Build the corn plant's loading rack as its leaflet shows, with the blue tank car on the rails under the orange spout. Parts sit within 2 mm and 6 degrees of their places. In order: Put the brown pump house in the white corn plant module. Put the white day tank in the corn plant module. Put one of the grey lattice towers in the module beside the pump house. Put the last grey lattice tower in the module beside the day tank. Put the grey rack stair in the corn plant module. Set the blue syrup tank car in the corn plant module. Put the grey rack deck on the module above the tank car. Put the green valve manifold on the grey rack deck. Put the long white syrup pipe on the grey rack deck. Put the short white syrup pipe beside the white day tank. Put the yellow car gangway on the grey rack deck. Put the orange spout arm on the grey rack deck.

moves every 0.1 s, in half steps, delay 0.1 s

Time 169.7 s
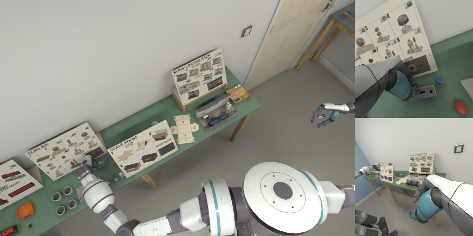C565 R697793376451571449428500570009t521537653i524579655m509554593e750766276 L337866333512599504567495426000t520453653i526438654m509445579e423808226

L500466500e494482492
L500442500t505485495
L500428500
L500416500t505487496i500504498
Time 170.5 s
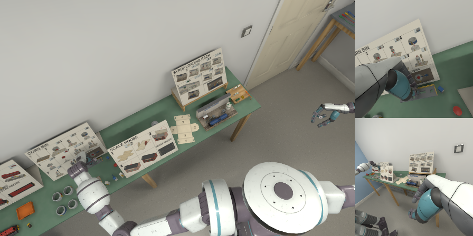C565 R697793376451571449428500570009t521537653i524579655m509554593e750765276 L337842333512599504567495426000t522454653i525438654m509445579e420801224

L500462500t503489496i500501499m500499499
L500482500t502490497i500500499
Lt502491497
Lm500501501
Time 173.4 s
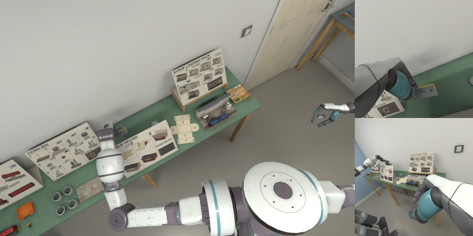C565 R697793376451571449428500570009t521537653i524579655m509554593e750765277 L383824381512599503559495420000t521452653i525437654m509444578e414797250

L569472547502504499500e495488537
L568474543500504500500e495488537
L565470540500504500500e494486535
L566470537e494486535
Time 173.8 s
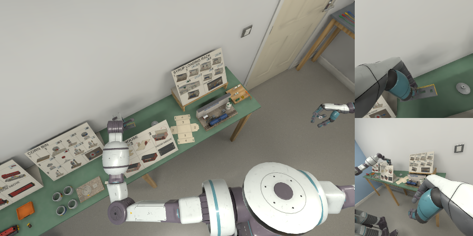C565 R697794376451571449428500570009t521537653i524579655m509554593e750765276 L396819389512599503558495418000t521452653i525437654m509444578e413795255

L565472533502502499500e497490536
L564470531502502499500e498490535
L563470528502502499500e498488535
L563470528e499486537
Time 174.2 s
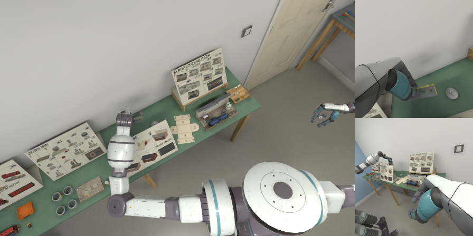C565 R697793376451571449428500570009t521537653i524579655m509554593e750766276 L410812397512599503556496417000t521452653i525437654m509444578e412792264

L563470525499502498500e499488537
L564466522e499486537
L565472520500502500500e500486534
L564468518e499484532
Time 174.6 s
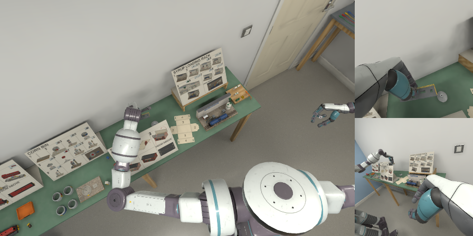C565 R697794376451571449428500570009t521537653i524579655m509554593e750766277 L422807401512599502555495417000t521452653i525437654m509444578e412790270

L565464515502500499500e499482532
L565470511e499482532
L562466510e500478530
L559468505e499476528
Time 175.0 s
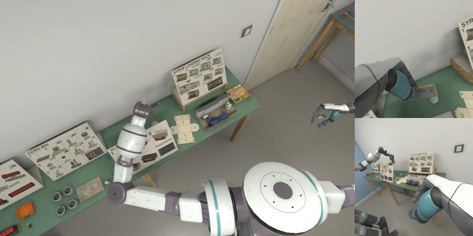C565 R697794376451571449428500570009t521537653i524579655m509554593e750766276 L435801405512599503556496417000t521452653i525437654m509444578e412786277

L558470503500498500500e498474526
L555476500499496498500t504484495i501507497e497472524
L551470498502496499500e498470522
L546474493502496499500e498470517
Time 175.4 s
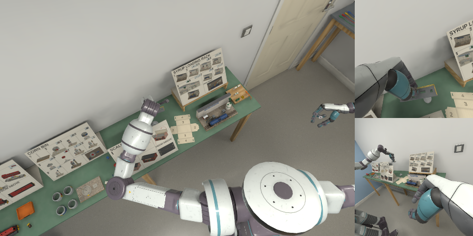C565 R697793376451571449428500570009t521537653i524579655m509554593e750766276 L447795406512599504557496418000t521452653i525437654m509444578e412781283

L544478492499496498500e498472517
L540478490499496498500e499470514
L537480489500496500500e498470513
L533482489500496500500e498470508
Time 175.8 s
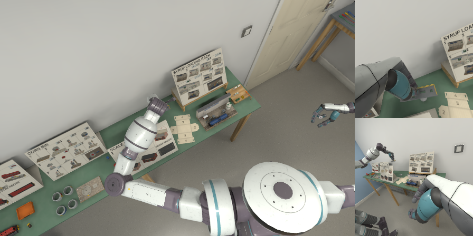C565 R697793376451571449428500570009t521537653i524579655m509554593e750766276 L456790404512599504559496420000t521452653i525437654m509444578e411775286

L530484488499496498500e498472508
L527482488501494497500t505486495i501504498e498470505
L526488486500494500500t504488496i500503498e498474505
L522488486500494500500t502493498i500500499e497474504
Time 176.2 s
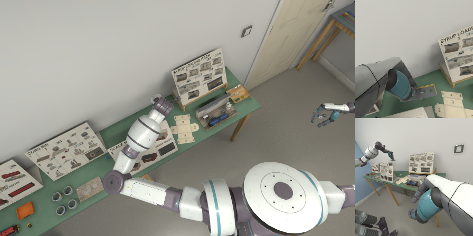C565 R697794376451571449428500570009t521537653i524579655m509554593e750765276 L463786401512599505563496422000t522452653i525437654m509444578e411768288

L517488486e499476503
L516492487500496500500t502491497m500501501e498478501
L513488486500494500500e498478501
L513492486e498480501
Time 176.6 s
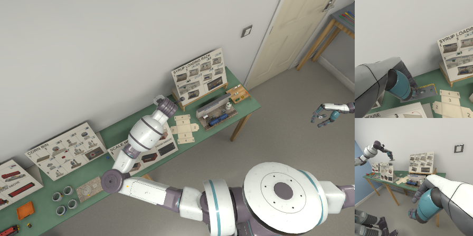C565 R697793376451571449428500570009t521537653i524579655m509554593e750765276 L467784399512599506565497424000t522453653i525437655m509444579e410764288

L511492487499496498500e498482501
L509492488500496500500e500482500
L508496489500496500500e500486500
L509494491500496500500e499486498
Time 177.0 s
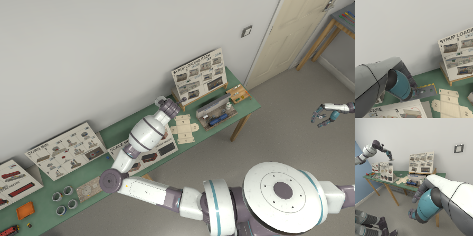C565 R697794376451571449428500570009t521537653i524579655m509554593e750766276 L469783396512599506568496426000t522453653i525436655m509445579e410761288

L507500492e497490499
L505494493500498500500e499488498
L503498494500498500500e499492498
L502496495500498500500e499492498
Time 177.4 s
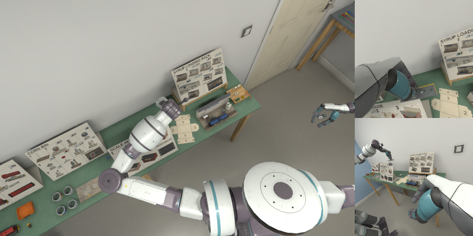C565 R697794376451571449428500570009t521537653i524579655m509554593e750766276 L470782395512599506569496428000t522453653i525436655m509445579e409758288

L502500495e500496500
L501498497500498500500e500496500
hold
hold
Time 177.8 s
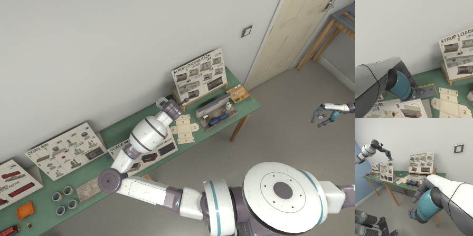C565 R697793376451571449428500570009t521537653i524579655m509554593e750766276 L471781394512599507570497429000t522453653i525436655m509445579e409757287

hold
hold
L514510506
L533524514
L553542523
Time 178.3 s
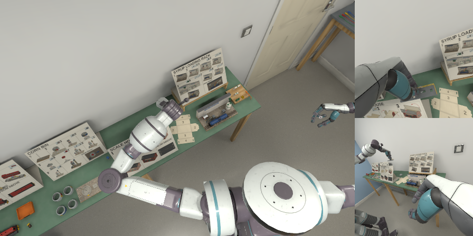C565 R697793376451571449428500570009t521537653i524579655m509554593e750766276 L472783394512599507570497429000t522453653i525436655m509445579e410758290

L569550531
L580558534
L583562537501498502500
L583564537e538530579
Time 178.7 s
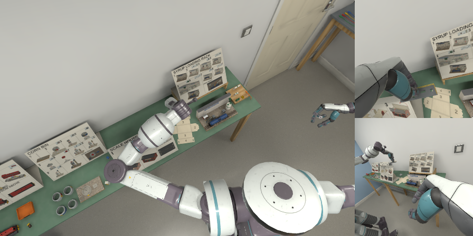C565 R697794376451571449428500570009t521537653i524579655m509554593e750766276 L487793401512599506570496429000t522453653i525436655m509445579e416764305

L582564535
L582562535502500499500t501490497i500502499
L585564536t501491497i500501499
L583564537
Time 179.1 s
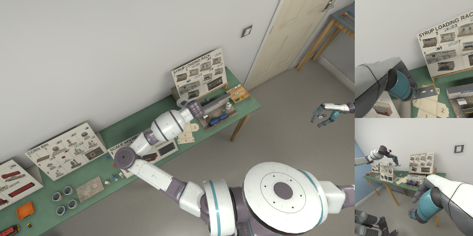C565 R697793376451571449428500570009t521537653i524579655m509554593e750766276 L501805407511599507571497430000t522453653i525436655m509445579e423769317

L583564537e558536569
L583562537503498501500t502490497i500502499e560534565
L582562535t503489496i501503498e564536563
L584564534t503487496i501505498m500499499e565538558
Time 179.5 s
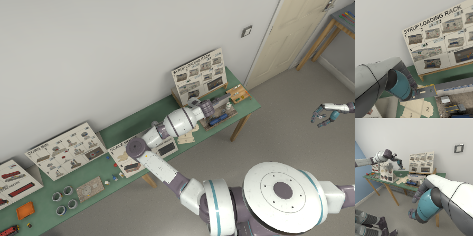C565 R697793376451571449428500570009t521537653i524579655m509554593e750765276 L520819416511599507572497430000t521452653i525437655m509445579e438779335

L584564534t503486495i501506497e569540556
L583560537t503485495i501508496e571538552
L583564537t503484495i501508496e573538547
L583564537502498499500t503485495e576536543
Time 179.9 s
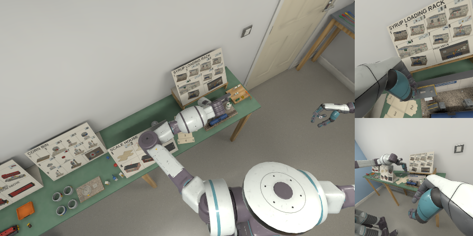C565 R697794376451571449428500570009t521537653i524579655m509554593e750766276 L537833424511599507572497430000t521452653i525437654m509444578e453787346

L582560535t504485495e576534541
L576560532e572534536
L570554528e566530530
L553540523
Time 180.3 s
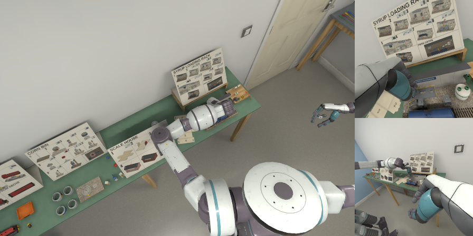C565 R697794376451571449428501570009t521537653i524579655m509554593e750766276 L552844430511599507572497431000t521452653i525437654m509444578e465792352

L536526517
L515514508
Lt504489497i501503499
L498498501t503493498i500500499
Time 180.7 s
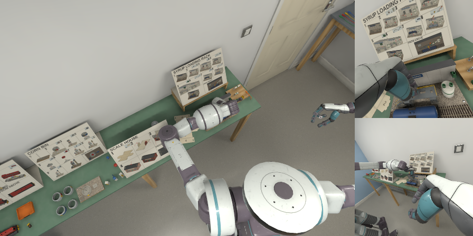C565 R697794376451571449428500570009t521537653i524579655m509554593e750766276 L561850434511599508572497431000t521452653i525437654m509444578e473796356

Lm500500501
Lt503491497
Lm500501501
L500502500
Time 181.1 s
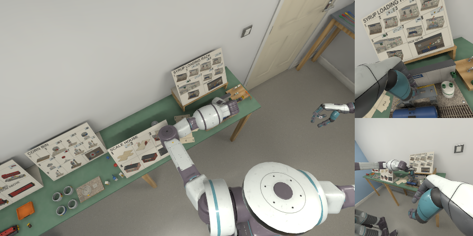C565 R697793376451571449428500570009t521537653i524579655m509554593e750766276 L560850434511599508572498431000t522453653i525437655m509444579e473796356

L497512495501502502500
L497524490500504504500
L497528490500504504500
L498522496
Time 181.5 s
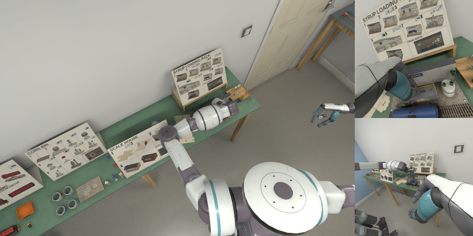C565 R697794376451571449428500570009t521537653i524579655m509554593e750766276 L560853433509599508571499430000t522453653i525437655m509445580e473797355

L499512498501500502500
hold
hold
hold
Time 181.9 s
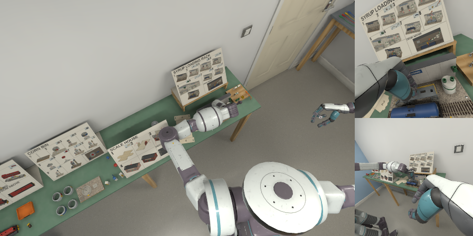C565 R697793376451571449428500570009t521537653i524579655m509554593e750766276 L560855433508599508571500429000t522453653i525437655m509445580e473798355

L498500501498500501500
hold
L500502500498502501500
L500504500
L500504500
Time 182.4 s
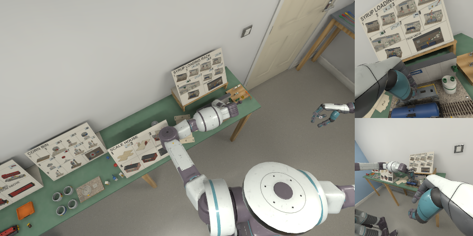C565 R697793376451571449428500570009t521537653i524579655m509554593e750766276 L560856433508599507571500429000t522453653i525437655m509445580e473798355

L500504500
L500506500
L500508500e497496499
L499506498
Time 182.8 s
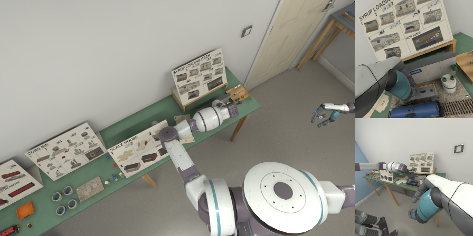C565 R697793376451571449428500570009t521537653i524579655m509554593e750766276 L559857433508599507570500429000t522453653i525437655m509445580e473798355

L498502501
hold
hold
hold
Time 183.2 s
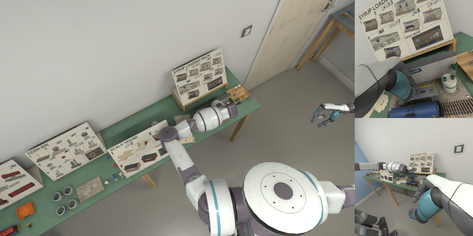C565 R697794376451571449428500570009t521537653i524579655m509554593e750765276 L559857433508599507570500429000t522453653i525437655m509445580e473798355

Lt501496499
Lt500501500i500499500
hold
hold
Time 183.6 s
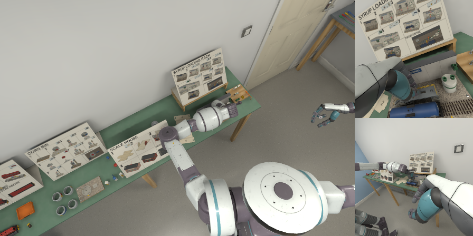C565 R697793376451571449428500570009t521537653i524579655m509554593e750765276 L559857433508599507570500429000t521455653i525437654m509445580e473798355

Lt501500500i499497501
Li499496501
Lt501504500i499491502m500500501
Lt500506500i498488501m500501506
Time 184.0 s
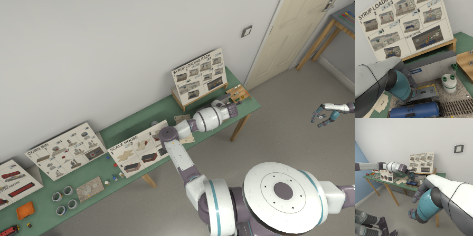C565 R697794376451571449428500570009t521537653i524579655m509554593e750765276 L559857433508599507570500429000t522455653i525436655m509445580e473798355

Lt500507499i498484501m500502509
Li499491501m500501509
Lt500504500i500500499m500500507
Lt500499501i501505499m500500503
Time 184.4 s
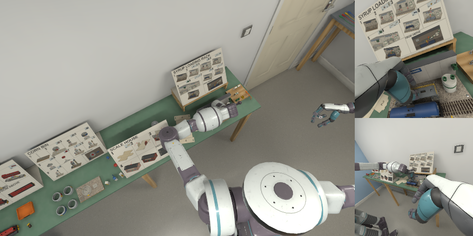C565 R697793376451571449428500570009t521537653i524579655m509554593e750765276 L559858433508599507570500429007t522463652i523423656m509446590e473798355

Lt500497501m500499503
Lt500495500
hold
Lt500497500
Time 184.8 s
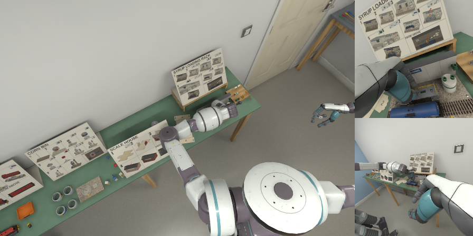C565 R697793376451571449428500570009t521537653i524579655m509554593e750765276 L559857433508599507570500429002t522459653i524428655m509445593e473798355

L500494500
L499484498
L499472498
L499466498
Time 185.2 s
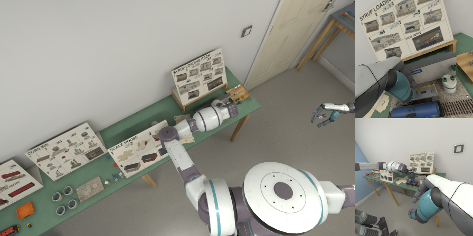C565 R697793376451571449428500570009t521537653i524579655m509554593e750765276 L559855432508599507570500429001t522457653i524428655m509445593e473797355

L495462496t500499500
L490460490e482480501
L484462483e478480498
L482470483e477484494
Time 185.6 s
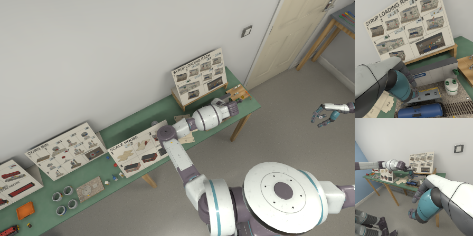C565 R697794376451571449428500570009t521537653i524579655m509554593e750766276 L558847431508599508570500429000t522457653i524428655m509445593e471794355

L485482485
hold
hold
hold
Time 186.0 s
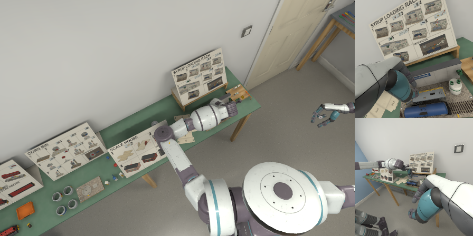C565 R697793376451571449428500570009t521537653i524579655m509554593e750766276 L555844428508599508570500429000t522456653i524428655m509445593e467792354

hold
hold
hold
L481492499502504495500
L463482499502508492500
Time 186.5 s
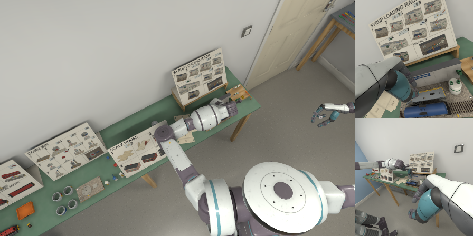C565 R697793376451571449428500570009t521537653i524579655m509554593e750766276 L556844428508599507570500429000t522456653i524428655m509445593e466792353

L438470499505512488500
L424460498508516485500e403476438
L408454497508518482500e389470421
L402450498509520479500e388468410
